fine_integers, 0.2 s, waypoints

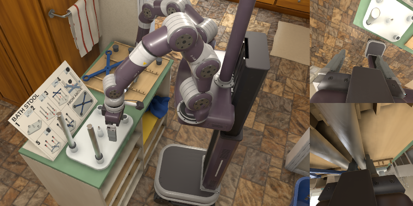R 429 -246 827, 15 54 -83, -96 27 0, 26. L 343 325 1163, 4 5 -100, 1 -100 -5, 94. Base. Camera 100 887 2051, 10 -62 -78, -98 -18 1
42905,-24585,82684,-15905,20913,4835,2637,34310,32546,116283,-30873,-193,-635,9400,0,0,0

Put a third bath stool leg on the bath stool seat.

42892,-24596,83885,-15908,20937,4743,33,34313,32521,116290,-30878,-194,-633,9400,18,-25,1
